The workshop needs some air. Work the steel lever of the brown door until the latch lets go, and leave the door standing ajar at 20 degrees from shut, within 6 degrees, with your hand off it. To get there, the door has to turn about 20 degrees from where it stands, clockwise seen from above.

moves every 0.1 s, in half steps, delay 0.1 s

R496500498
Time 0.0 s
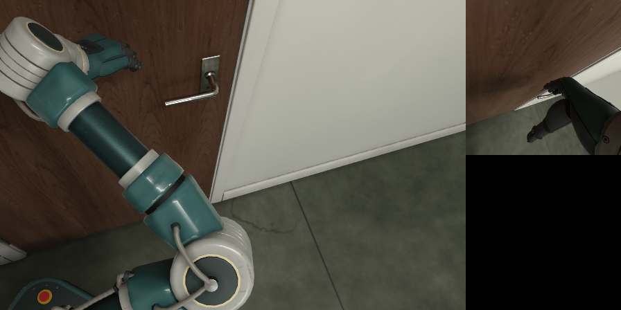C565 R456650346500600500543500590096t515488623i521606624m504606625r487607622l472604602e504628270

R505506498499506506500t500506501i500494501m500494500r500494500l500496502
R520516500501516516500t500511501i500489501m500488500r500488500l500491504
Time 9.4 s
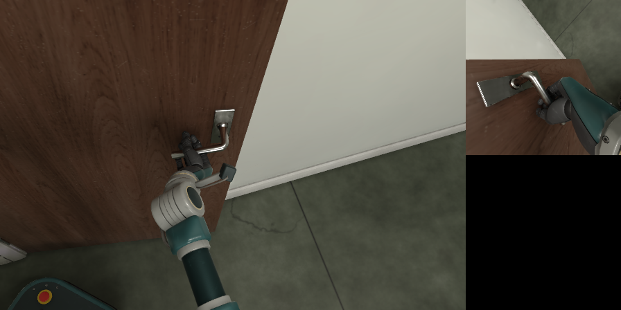C565 R494701348472516595551586501005t515537625i521557625m504557625r488557621l472559609e516666224

R495484454497508521500
R495484449498508519500
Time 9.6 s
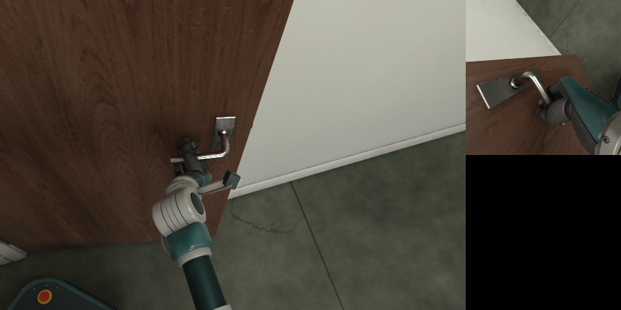C565 R494700344473515595544590498005t515537624i521557625m504557625r488557621l472559609e515665220

R495484447499508517500
R495486447499508517500t500501500
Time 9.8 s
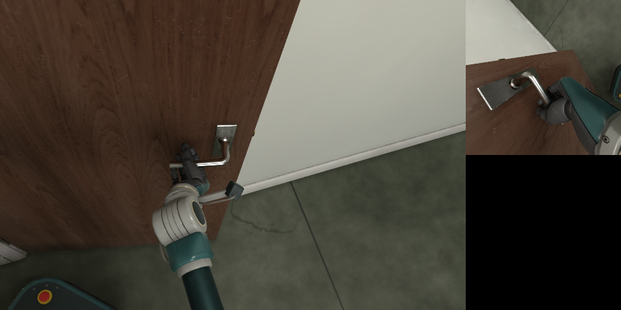C565 R494698339475515596538593496005t515537624i521557625m504557625r488557621l472559609e514664215

R495488449499508517500t500500499
R495490454500508515500t500499500
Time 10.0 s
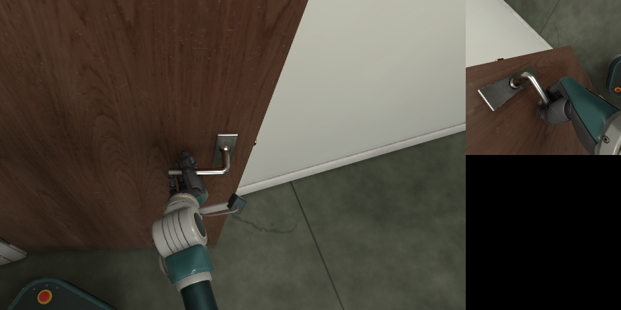C565 R494697334477514596532595494005t515537624i521557625m504557625r488557621l472559609e512662210

R495490458501508512500
R495490463500506509500
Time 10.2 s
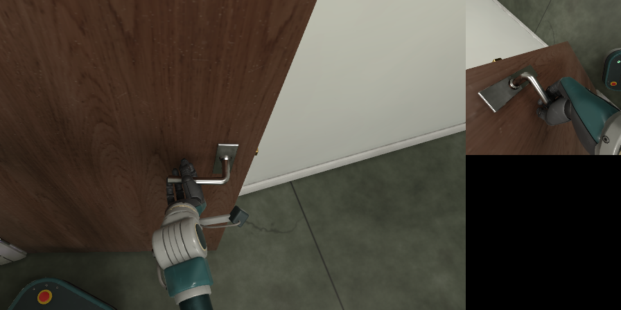C565 R493695328480513597525597493005t515537624i521557625m504557625r488557621l472559609e510660202

R495492467500504509500
R495494473499504506500
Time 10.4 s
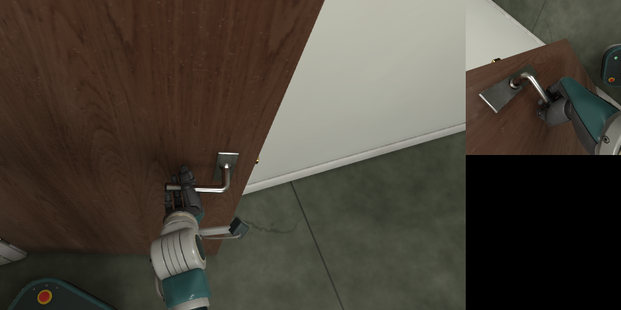C565 R493695325481512598523597492006t515537624i521557625m504557625r488557621l472559609e509659200

R495496478500504504500
R495498482
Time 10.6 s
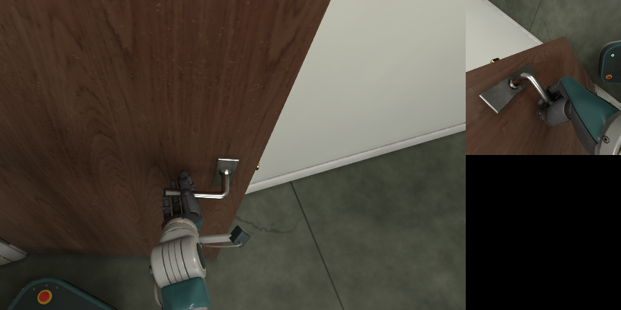C565 R493694322482512598520598492006t515536624i521557625m504557625r488557621l472559609e507658197

R496498485500502500500
R496498489
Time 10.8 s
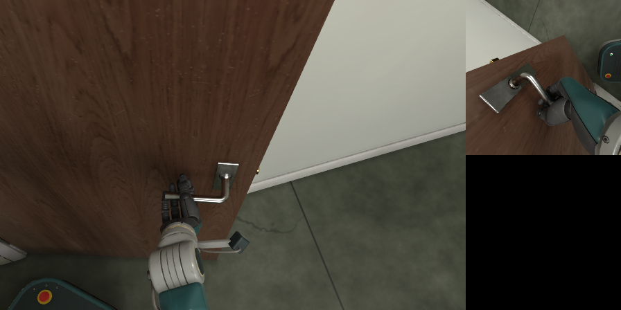C565 R493694320483511598519598492006t515536624i521557625m504557625r488557621l472559609e506657194

R497498492500502500500
R497500497
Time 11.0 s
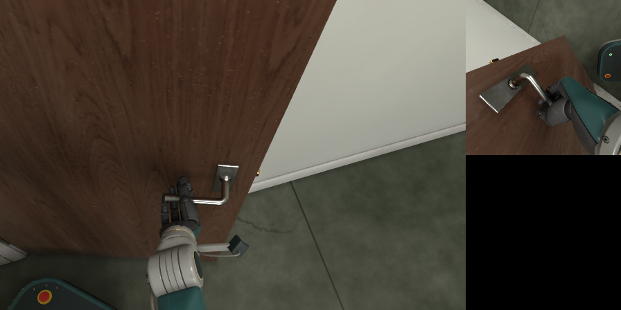C565 R493694319484511598519598492006t515536624i521557625m504557625r488557621l472559609e505657194

hold
hold
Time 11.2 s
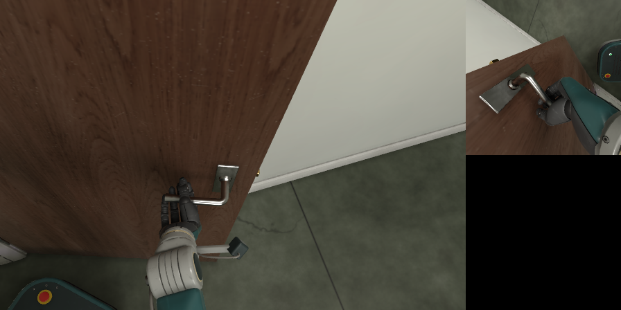C565 R493694319485511598519598492006t515536624i521557625m504557625r488557621l472559609e505657194

hold
Rt500494500i500506500m500506500r500506500l500506500
Rt500489500i500511500m500511500r500509500l501508500
Rt500484500i500516500m500516500r500514500l500514500
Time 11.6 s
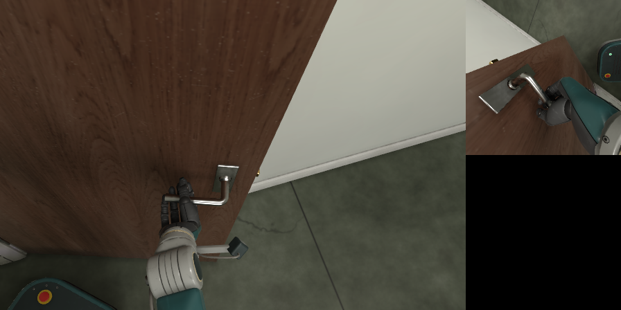C565 R493694319485511598519598492008t515535624i521558625m504558625r488559621l472560609e505657194

Rt500483500i500517500m500517500r500516500l501515500
Rt500482500i500517500m500517500r500518500l499520500
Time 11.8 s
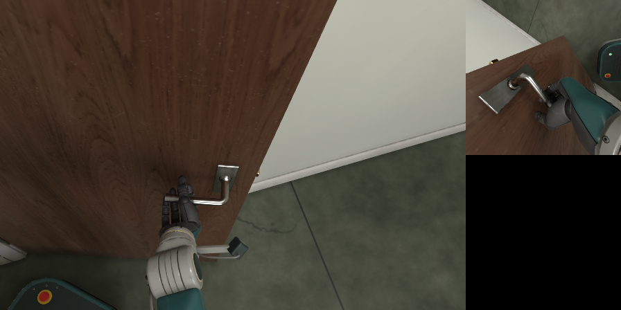C565 R493694319485511598519598492026t515526624i521568625m504568625r488567621l473568609e505657194

Rt500482500i500517500m500517500r500515501l500516500
Rt500485500i500514500m500514500r500516500l500512498
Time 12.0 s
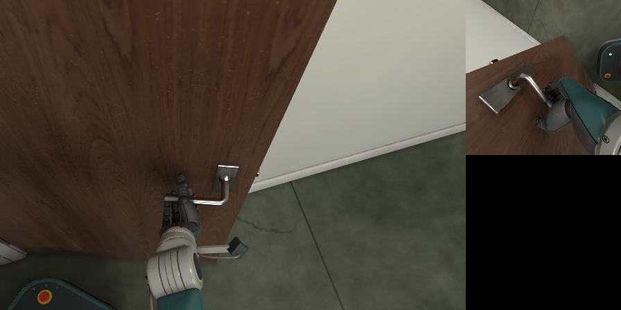C565 R493694319485511598519598492048t515516624i521579625m504579625r487578621l473580610e505657194

Rm500509500l501507498
Rl500505498
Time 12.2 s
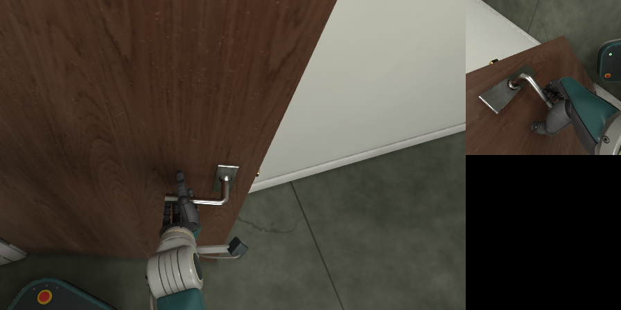C565 R493694319485511598519598492070t514505624i521589625m504589626r487588622l472590609e505657194

Rl499505498
R497498492
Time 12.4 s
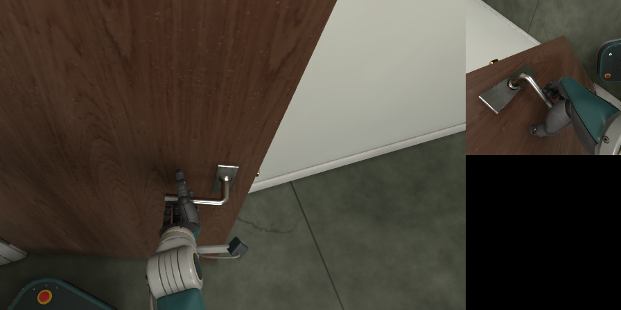C565 R493694319485511598519598492077t515501624i521592625m504593626r487593622l473592608e505657194

R500496476
R505494452e463490441
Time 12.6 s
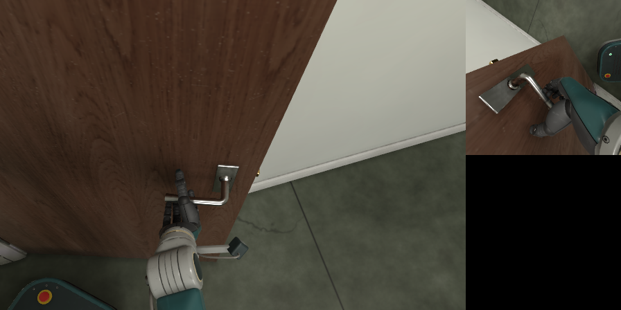C565 R493694318484511598519598492078t514500624i521593625m504593626r487594621l473592608e505657193

R508490429
R510488415
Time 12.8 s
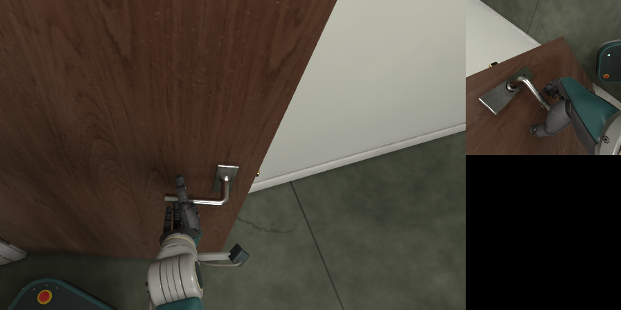C565 R494693314485512598519598491078t514500624i521593625m504593626r487594621l473592608e502656188

R509488414
R508490425
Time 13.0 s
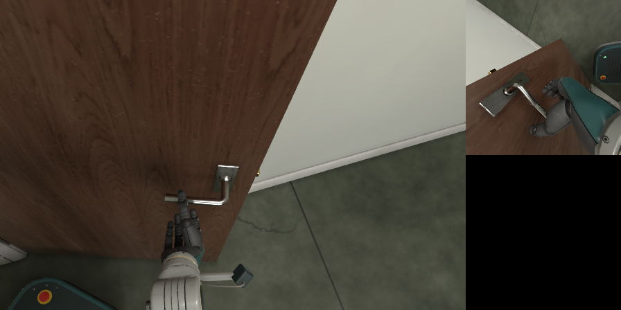C565 R495692305485511598519598492078t514500624i521593625m504593626r487594621l473592608e494654179

R505492441
R504496462
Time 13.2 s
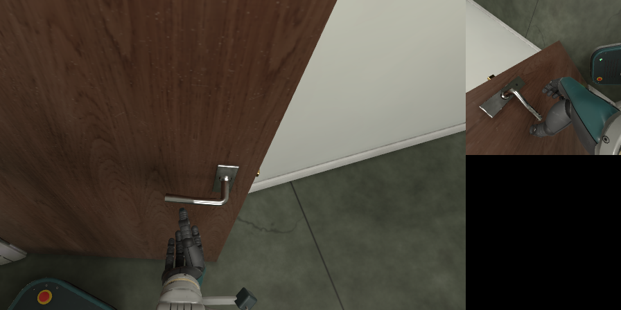C565 R496691297485511598519598492078t515500624i521593625m504593626r487594621l473592608e486652172

R501498483
hold
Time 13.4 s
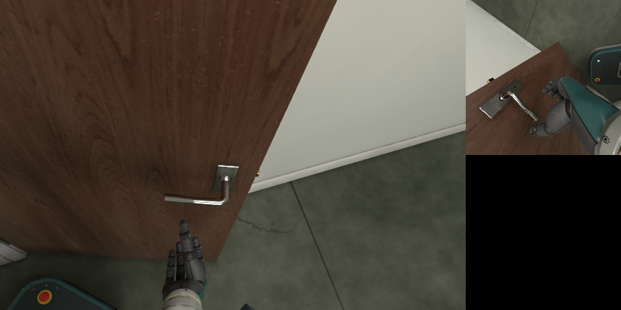C565 R497691292485511598519598492078t515500624i521593625m504593626r487594621l473592608e481651168

hold
hold
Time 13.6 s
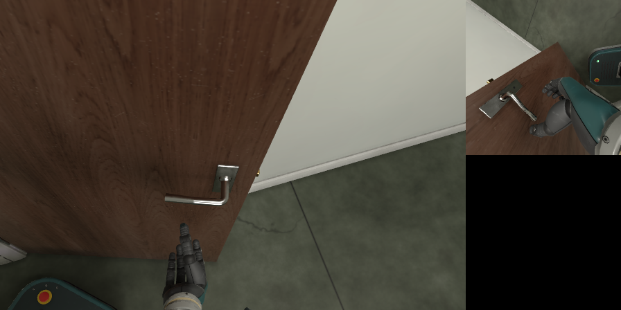C565 R497691292485511598519598492078t515500624i521593625m504593626r487594621l473592608e480651167

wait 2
R499500502
R500502504
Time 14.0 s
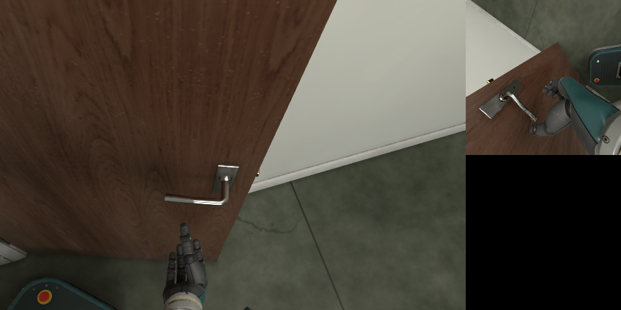C565 R497691292485511598519598492078t515500624i521593625m504593626r487594621l473592608e480651168

hold
hold
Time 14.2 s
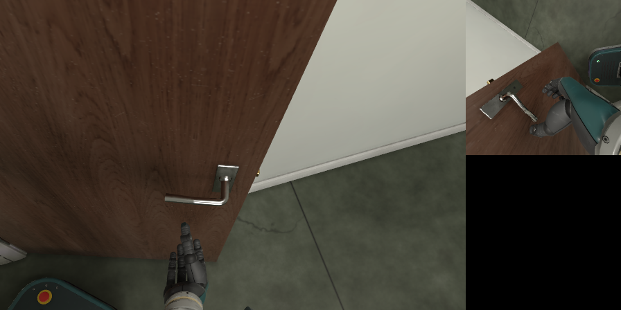C565 R497691292485511598519598492078t515500624i521593625m504593626r487594621l473592608e481651168

hold
hold
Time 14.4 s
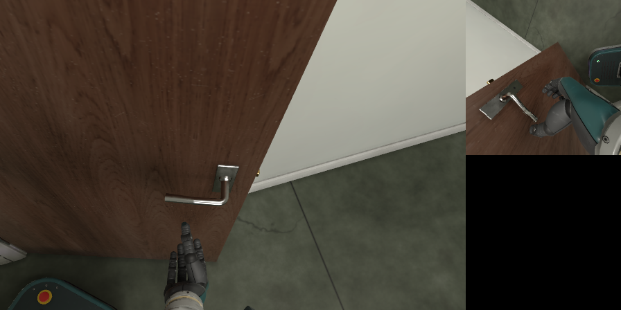C565 R497691292485511598519598492078t515500624i521593625m504593626r487594621l473592608e481651168

hold
hold
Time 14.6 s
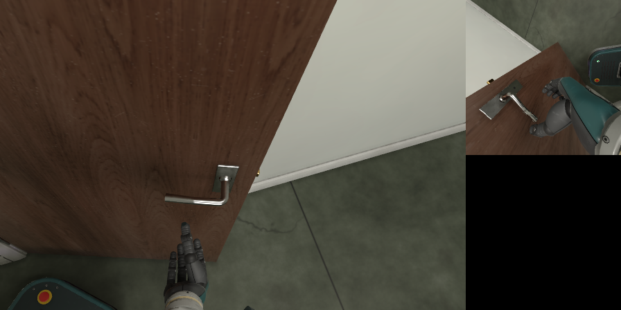C565 R497691292485511598519598492078t515500624i521593625m504593626r487594621l473592608e481651168

hold
hold
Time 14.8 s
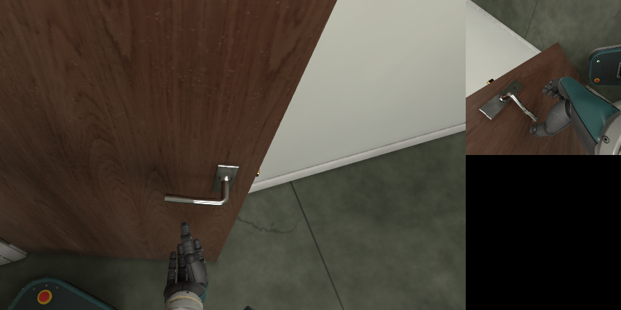C565 R497691292485511598519598492078t515500624i521593625m504593626r487594621l473592608e481651168

hold
hold
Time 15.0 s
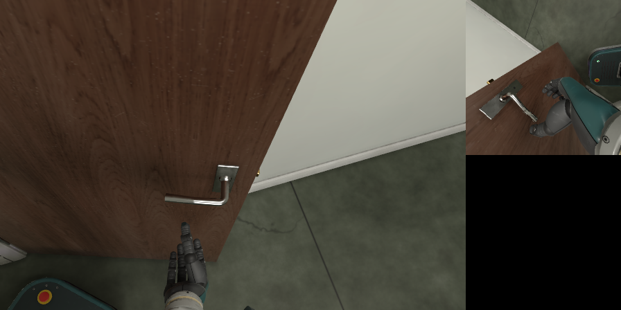C565 R497691292485511598519598492078t515500624i521593625m504593626r487594621l473592608e481651168

done
